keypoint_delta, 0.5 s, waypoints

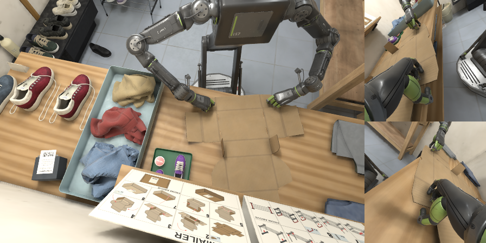R 109 1079 485, 10 99 -2, 99 -10 -12, 27, tips 16 18 106, 16 76 107, 6 44 74, -10 41 66, -21 39 60. L 512 1081 510, -10 99 -2, 97 10 23, 28, tips 16 -17 107, 16 -76 107, 6 -43 75, -10 -40 66, -22 -39 60. Base. Camera 1078, -1 94 34, 100 1 0

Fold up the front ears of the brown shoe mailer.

R513499500498502500507500499t500499500i500500500m500500500r500500500l500500500 L485499498497499500506501502t500500500i500500500m500500500r500500500l500501500 B500500500
